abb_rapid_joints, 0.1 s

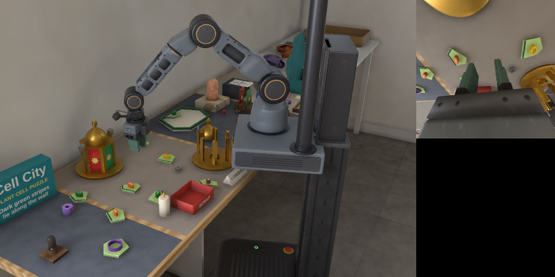R joints -15 44 95 -1 42 32, 533 125 925, -1 -1 -100, -29 -96 1, 35. Torso joints 577. Base. Camera 78 1552 1693, 12 -89 -45, -99 -14 0
MoveAbsJ [-14.9,43.7,95.1,-0.7,41.6,32.4], vmax, fine, tool0;
g_MoveTo 34.7;
Set_torso [576.8];
Set_base [0.0,0.0,0.0];

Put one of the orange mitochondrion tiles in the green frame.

MoveAbsJ [-21.3,48.1,89.4,-0.2,42.6,47.9], vmax, fine, tool0;
